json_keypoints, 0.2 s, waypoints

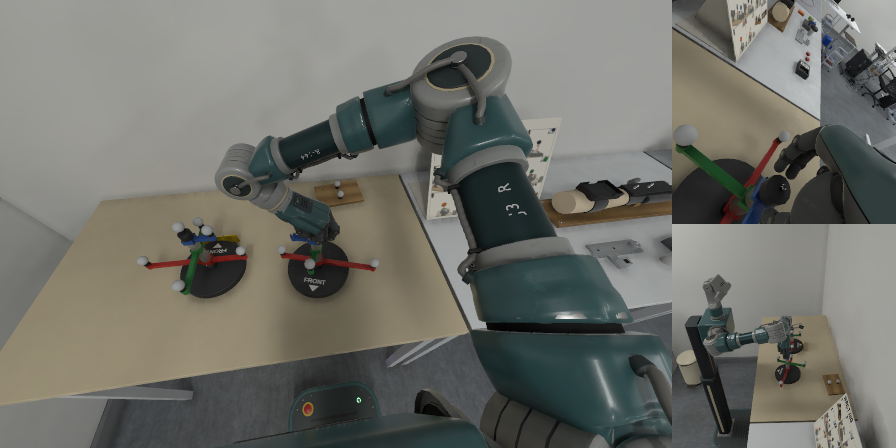R 448 -5 187, 1 0 -100, -17 -99 0, 37, tips 15 21 124, 24 72 125, 6 74 125, -10 41 66, -21 39 60. Base. Head -8 52. Camera 129 -11 631, 61 -9 -79, -14 -99 0
{"arm": {"points": [447.0, -5.6, 307.3, 452.9, 22.8, 187.4, 443.2, -33.7, 187.3], "thumb": [15.2, 20.6, 124.5], "index": [23.6, 72.4, 125.1], "middle": [5.8, 73.6, 125.0], "ring": [-10.0, 40.6, 65.6], "little": [-21.1, 38.7, 59.8]}, "base": [0.0, 0.0, 0.000], "head": [-0.139, 0.907]}

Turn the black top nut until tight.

{"arm": {"points": [447.4, -5.6, 307.6, 438.8, 21.3, 187.5, 457.8, -33.1, 187.8], "thumb": [15.1, 20.5, 124.4], "middle": [5.7, 74.3, 125.0], "ring": [-10.0, 40.6, 65.5], "little": [-20.8, 38.6, 59.9]}, "base": [0.2, 0.1, 0.000], "head": [-0.138, 0.907]}
